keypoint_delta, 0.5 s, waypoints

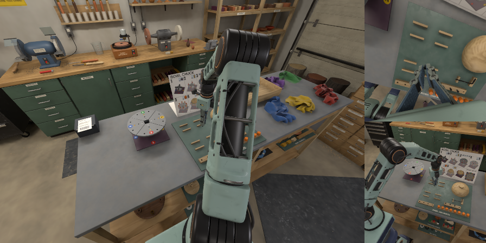R 122 582 622, 1 100 0, 51 -1 86, 8. Base. Camera 716, 0 68 73, 100 0 0

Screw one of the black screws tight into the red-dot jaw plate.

R351477492519499504476499494 B500500500
